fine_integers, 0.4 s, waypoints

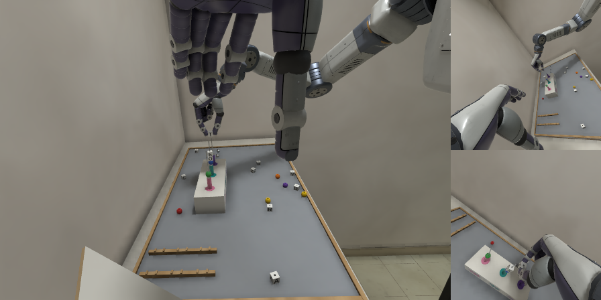R 556 -273 207, 0 8 -100, 100 5 0, 2, tips 15 34 124, 16 58 126, 6 45 63, -10 43 55, -22 41 51. L 478 150 363, 11 -23 -97, -40 88 -26, 96, tips 15 12 123, 21 -106 124, 4 -106 125, -13 -107 122, -28 -104 102. Base. Camera 493 349 408, 3 -92 -39, -100 -1 -7
55616,-27307,20661,-21192,-22349,-914,239,1500,3393,12405,1587,5778,12555,640,4488,6283,-972,4344,5550,-2193,4134,5076,47848,15046,36339,-6469,29897,-3888,9600,1503,1198,12309,2109,-10566,12423,397,-10619,12530,-1253,-10690,12154,-2813,-10439,10221,0,0,0

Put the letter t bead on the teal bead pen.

56283,-26293,19453,-19997,-23413,-953,0,1612,4539,12040,1785,4562,12137,636,4484,6265,-981,4368,5533,-2159,4135,5076,47916,15096,36357,-6470,29900,-3895,9600,1502,1196,12309,2111,-10564,12424,395,-10617,12530,-1256,-10692,12153,-2814,-10437,10222,-5,64,1
